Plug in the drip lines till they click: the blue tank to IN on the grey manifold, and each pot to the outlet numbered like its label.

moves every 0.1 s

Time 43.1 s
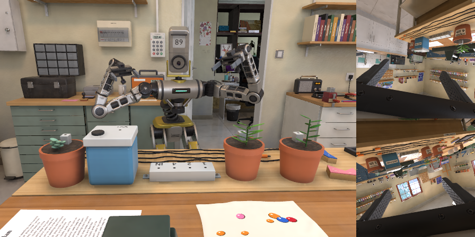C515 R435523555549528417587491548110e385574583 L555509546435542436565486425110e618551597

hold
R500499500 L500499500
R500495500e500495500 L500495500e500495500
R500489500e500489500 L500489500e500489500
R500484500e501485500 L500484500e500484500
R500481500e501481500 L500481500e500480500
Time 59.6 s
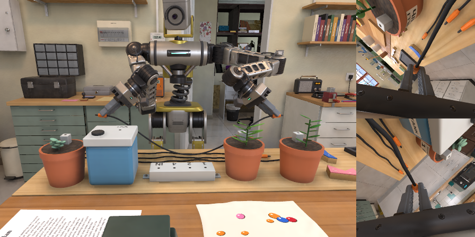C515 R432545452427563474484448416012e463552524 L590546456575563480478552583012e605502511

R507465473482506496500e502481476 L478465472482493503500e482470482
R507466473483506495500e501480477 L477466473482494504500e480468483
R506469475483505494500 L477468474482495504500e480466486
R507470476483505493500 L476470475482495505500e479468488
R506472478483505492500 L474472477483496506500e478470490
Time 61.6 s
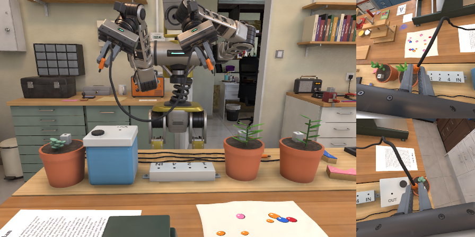C515 R445501424468573440409459499012e466519499 L519501421527574438409540508012e563477494

R508491497499503482500 L455490488500502518500
R511491497500502482500 L454492488501505518500
R511499496500499484500 L457503489501508516500
R511511496498495488500e497508502 L464521491499511512500
R509522496497494491500e491522505 L473537493497512509500
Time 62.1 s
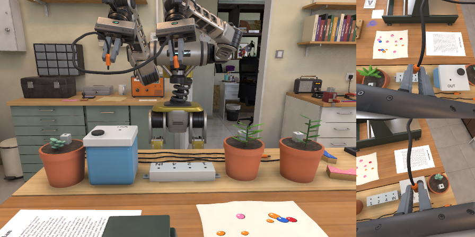C515 R449499423489579439401487501012e468514497 L498500416500579439402513517012e551480493

R507527496496494494500e487528507 L481548495497511507500
R506530497496494495500e485531509 L486553497498509505500
R505532498497495496500e487530511 L489554498498508504500
R504532499497495497500e487529513 L491554499497507504500
R505532499496495497500e490528515 L492554499497506504500
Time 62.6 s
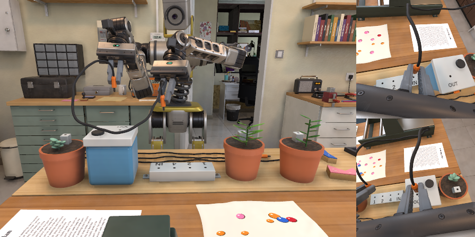C515 R453516421504575434401497490012e461530503 L488530414479575437406503535012e556498492

R504532499496495497500 L493554499496506504500
R503533499496496498500 L495554500496506503500
R503532499496496498500e490524518 L496553500496506503500
R504531499496495498500e487523518 L497551500496505502500
R502526499496496499500 L497543500497504502500
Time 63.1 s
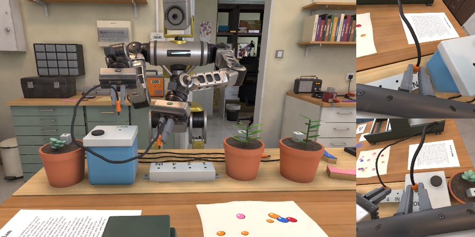C515 R455533420513569429402500482012e457543512 L485559413468569435410500544012e558515496

R502518500497497499500 L498530501498504502500
R501510500 L500516501
R500504500 L501506500
hold
hold
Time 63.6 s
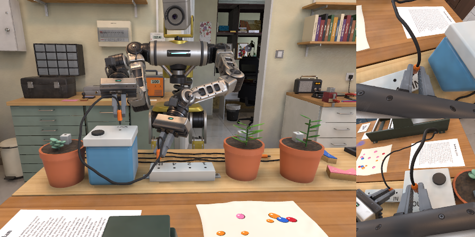C515 R456539420516567428402500479012e456547516 L485567414464567435412499548012e557520497

hold
hold
hold
hold
hold
